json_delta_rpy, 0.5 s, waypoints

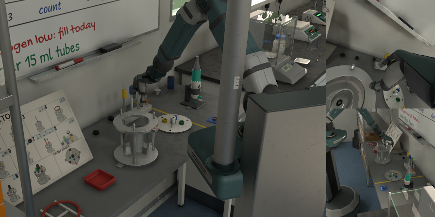R 613 226 212, 3 16 -99, 98 16 6, 37, tips 15 11 125, 15 82 125, 6 43 74. Base. Camera -896 620 956, 85 -28 -45, -30 -95 2

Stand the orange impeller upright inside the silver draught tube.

{"arm": {"position": {"x": 164.5, "y": -68.4, "z": 16.7}, "rotation": {"roll": 19.8, "pitch": 1.9, "yaw": -28.3}, "grip": 0.39, "thumb": {"thumb_x": 0.1, "thumb_y": -0.4, "thumb_z": 0.0}, "index": {"index_x": -0.1, "index_y": 0.5, "index_z": 0.3}, "middle": {"middle_x": 0.0, "middle_y": 0.0, "middle_z": 0.2}}, "base": {"forward": -0.2, "left": 0.0, "turn_left": 0.0}}
